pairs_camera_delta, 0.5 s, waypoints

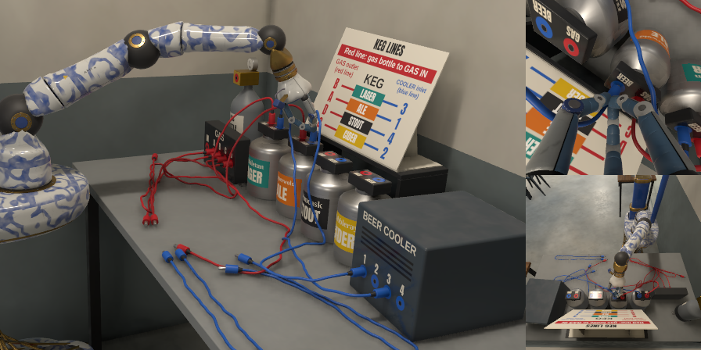R 123 -127 1786, 41 83 38, -49 -15 86, 0, tips 0 -12 147, 1 -1 144, -9 5 147. Base. Camera 1478, 6 -94 -33

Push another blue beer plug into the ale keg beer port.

position x=-1 y=+6 z=+6 rotation rx=-0.7 ry=+0.1 rz=+0.0 thumb thumb_x=+0 thumb_y=+4 thumb_z=-1 index index_x=-3 index_y=+0 index_z=+1 middle middle_x=+5 middle_y=-2 middle_z=-2 | base forward=+0 left=+0 turn_left=+0.0
